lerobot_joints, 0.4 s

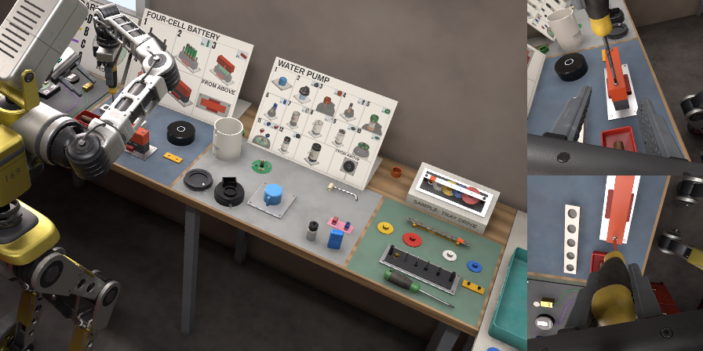R joints 109 2 -93 76 -71 92 136, 433 57 239, 0 0 -100, -89 -45 0, 29. L joints 28 51 -21 104 -65 74 -85, 424 160 166, 5 -91 -42, -92 12 -37, 50. Torso joints 383. Base. Camera -790 -1109 1381, 67 33 -67, 53 -84 11
{"right_j1.pos": 108.6, "right_j2.pos": 2.2, "right_j3.pos": -93.3, "right_j4.pos": 75.9, "right_j5.pos": -71.4, "right_j6.pos": 92.0, "right_j7.pos": 136.5, "right_grip.pos": 26, "left_j1.pos": 27.7, "left_j2.pos": 51.4, "left_j3.pos": -21.2, "left_j4.pos": 103.5, "left_j5.pos": -65.0, "left_j6.pos": 73.8, "left_j7.pos": -85.1, "left_grip.pos": 46, "t1.pos": 382.9, "forward.pos": 0.0, "left.pos": 0.0, "turn_left.pos": 0.0}

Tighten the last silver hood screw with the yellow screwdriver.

{"right_j1.pos": 108.8, "right_j2.pos": 2.3, "right_j3.pos": -92.3, "right_j4.pos": 75.6, "right_j5.pos": -71.5, "right_j6.pos": 93.1, "right_j7.pos": 129.6, "right_grip.pos": 0, "left_j1.pos": 27.7, "left_j2.pos": 51.4, "left_j3.pos": -21.2, "left_j4.pos": 103.5, "left_j5.pos": -65.0, "left_j6.pos": 73.8, "left_j7.pos": -85.0, "left_grip.pos": 46, "t1.pos": 382.7, "forward.pos": -0.1, "left.pos": 0.0, "turn_left.pos": 0.0}
